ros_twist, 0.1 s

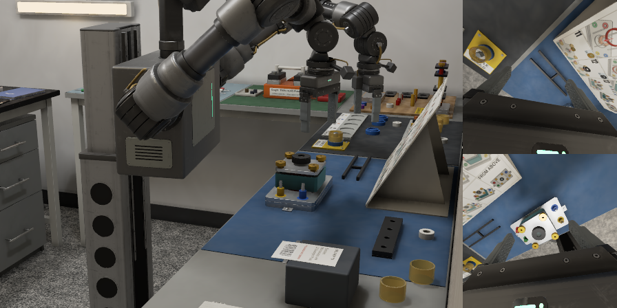R 437 -49 203, 0 1 -100, -43 -90 0, 110. L 538 342 147, 0 0 -100, 46 -89 0, 110. Base. Camera 583 -1597 566, -22 94 -28, 97 23 0

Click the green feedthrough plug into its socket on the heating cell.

right_twist: {linear: {x: 0.023, y: -0.282, z: 0.003}, angular: {x: -0.02, y: -0.02, z: -0.73}}
right_gripper: {position: 0.110}
left_twist: {linear: {x: 0.000, y: 0.000, z: 0.000}, angular: {x: 0.00, y: 0.00, z: 0.00}}
left_gripper: {position: 0.110}
cmd_vel: {linear: {x: 0.000, y: 0.000}, angular: {z: 0.00}}
